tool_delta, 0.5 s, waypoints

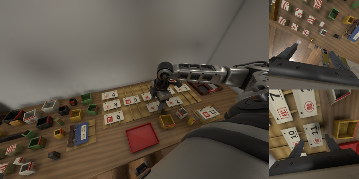R 123 433 329, 0 100 0, 31 0 -95, 71. L -401 332 -20, 0 100 0, 86 0 52, 110. Base. Head -31 45. Camera 485, 0 71 71, 100 0 0

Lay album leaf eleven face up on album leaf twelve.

R500500528 L500500500 B500500500
